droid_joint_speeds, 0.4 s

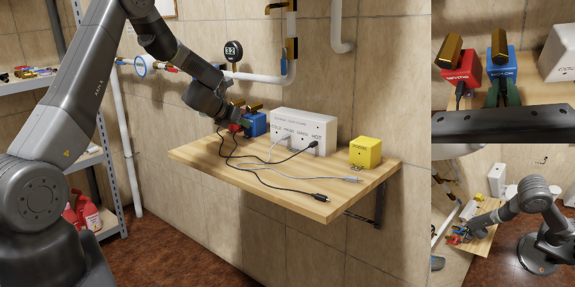R joints -27 52 70 115 -13 74, 718 318 51, 78 17 -60, 22 -98 1, 12. Torso joints 345. Base. Camera 102 -662 445, 43 83 -37, 87 -49 -8

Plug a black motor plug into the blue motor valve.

[0.00, 0.00, 0.00, 0.00, 0.00, 0.00, 0.67, 0.000, 0.000, 0.000, 0.000]
